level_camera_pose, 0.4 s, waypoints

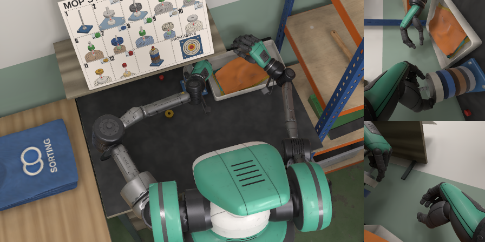R 146 1575 1011, -78 34 53, -24 -94 24, 20, tips 15 29 124, 21 64 125, 4 65 125, -12 64 122, -28 67 109. L -16 1554 910, -47 65 60, -79 0 -62, 35, tips 15 -13 124, 15 -81 125, 6 -43 74, -10 -39 65, -21 -39 59. Base. Camera 1709, -4 91 41, 100 4 0
R537894503422534553476406524020t500500500i500500500m500500500r500500500l500500500 L496889477453565560421500438035t500500500i500500500m500500500r500500500l500500500 B500500500

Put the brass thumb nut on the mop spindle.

R536894503 L502885464454565560421500438034r500499500
